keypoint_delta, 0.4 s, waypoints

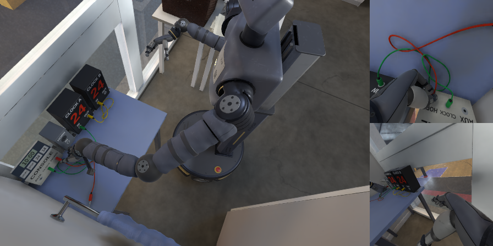R -69 961 845, -17 58 -80, -98 0 20, 96, tips 15 -12 123, 21 106 124, 4 106 125, -13 107 122, -28 104 102. L -463 1011 247, -89 37 -26, -23 -86 -45, 0, tips 16 -40 124, 16 -54 126, 7 -45 63, -10 -43 56, -22 -42 51. Base. Camera 1052, 8 91 41, 100 -9 0

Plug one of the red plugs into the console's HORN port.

R499501501500500499500500499t500500500 L503500499500498502500498502t501481493i504521491m500500500r500500500l500500500 B500500499
